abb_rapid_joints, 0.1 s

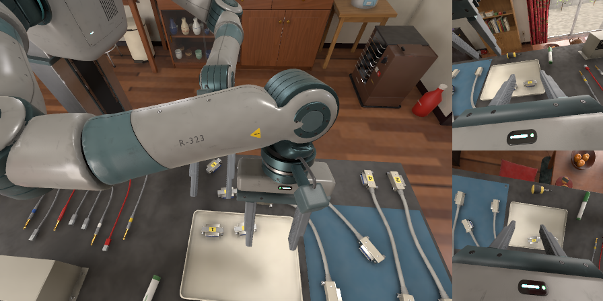R joints 86 43 -81 71 65 -100 -76, 741 -466 151, 7 -34 -94, -98 -20 0, 67. L joints 70 -7 -84 76 -117 33 6, 599 -394 121, 18 -85 -50, -98 -21 0, 67. Torso joints 634. Camera 706 -583 573, -19 55 -81, 96 28 -4
T_ROB_R: MoveAbsJ [85.6,42.5,-80.6,70.9,65.2,-100.3,-76.0], vmax, fine, tool0;
T_ROB_R: g_MoveTo 66.9;
T_ROB_L: MoveAbsJ [69.5,-7.1,-83.8,75.8,-117.3,33.1,5.9], vmax, fine, tool0;
T_ROB_L: g_MoveTo 66.8;
Set_torso [633.7];

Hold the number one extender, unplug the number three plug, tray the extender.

Stop;
